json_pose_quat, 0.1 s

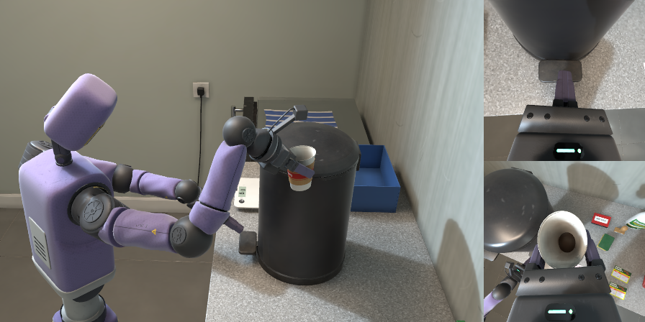R 361 -435 1339, 75 -27 -61, -34 -94 -1, 52. L 404 -195 1003, 50 -61 -61, -78 -63 -1, 0. Camera -371 -1038 1930, 58 62 -53, 73 -68 0
{"right": {"position": [0.361, -0.435, 1.339], "rotation": [0.074, 0.883, -0.157, 0.437], "gripper": 0.052}, "left": {"position": [0.404, -0.195, 1.003], "rotation": [0.188, 0.809, -0.389, 0.398], "gripper": 0.000}}

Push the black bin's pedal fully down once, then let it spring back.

{"right": {"position": [0.362, -0.434, 1.339], "rotation": [0.074, 0.882, -0.158, 0.437], "gripper": 0.051}, "left": {"position": [0.405, -0.195, 1.001]}}
